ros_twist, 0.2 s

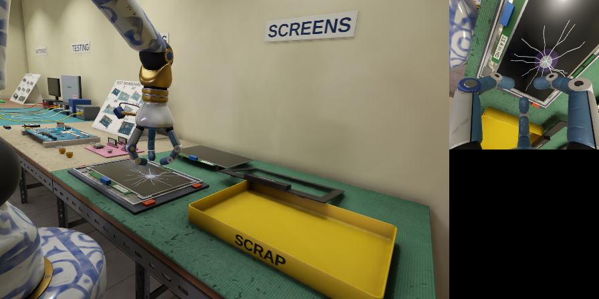R 387 73 60, -3 0 -100, 100 -1 -3, 35, tips 0 -26 133, 22 13 133, -22 13 133. Base. Camera 30 -413 247, 78 59 -23, 62 -78 8

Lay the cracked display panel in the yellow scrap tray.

twist: {linear: {x: -0.150, y: 0.180, z: -0.025}, angular: {x: 0.00, y: -0.07, z: 0.00}}
gripper: {position: 0.036}
thumb: {thumb_x: 0.000, thumb_y: 0.000, thumb_z: 0.000}
index: {index_x: 0.000, index_y: 0.000, index_z: 0.000}
middle: {middle_x: 0.000, middle_y: 0.000, middle_z: 0.000}
cmd_vel: {linear: {x: 0.000, y: 0.000}, angular: {z: 0.00}}
